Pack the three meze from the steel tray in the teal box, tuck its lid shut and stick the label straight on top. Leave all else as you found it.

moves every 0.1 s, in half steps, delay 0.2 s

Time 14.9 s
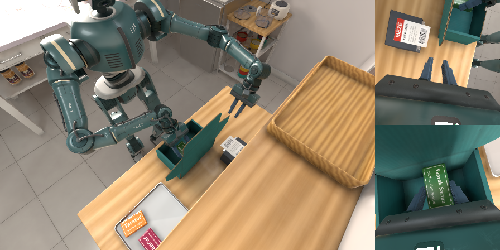C558 R502696336543581459431500427058e411649325 L554670372469590469428500570023e537629456

R500532500
R500516500500500500510
R499506502
hold
R500502500
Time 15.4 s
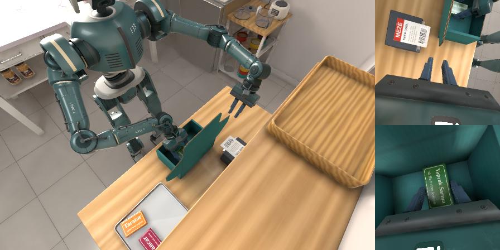C558 R502707336543581459431500427067e410654327 L554670372469590469428500570023e537629456

hold
hold
hold
R500484500
R500464500
R501438498
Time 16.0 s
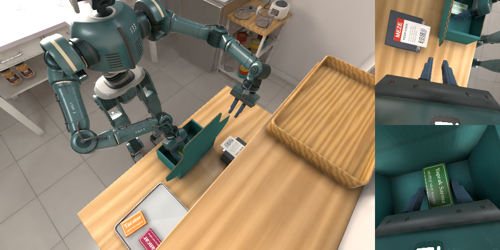C558 R502707336543581459431500427068e410654327 L554670372469590469428500570023e537629456

R499418497
R492412489502502501500e497456480
R483422477503502502536e488456477
R469446457506504506500e470466476
R453468437510506508500e451476477
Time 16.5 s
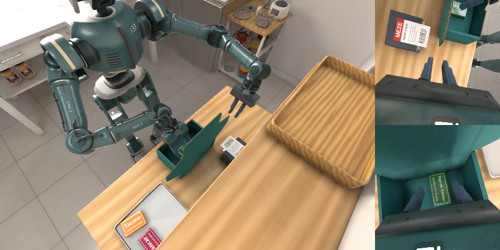C558 R501690335543581460431500427068e410647324 L554670372469590469428500570023e537629456

R442488424511508509500e437482478
R436498418511508509500e433482481
R435504416510508510500
R433504415512508511500
R432506416512510511500
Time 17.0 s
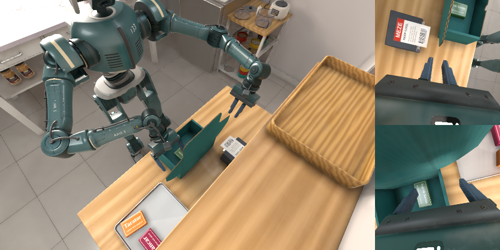C558 R488682318536587465427502431104e396640318 L554670372469590469428500570023e537629456

R432506416510510510500
R434506417511508509500
R432506416513508510500
R433508415512508511500e473486499
R437510417510508510500e483484497
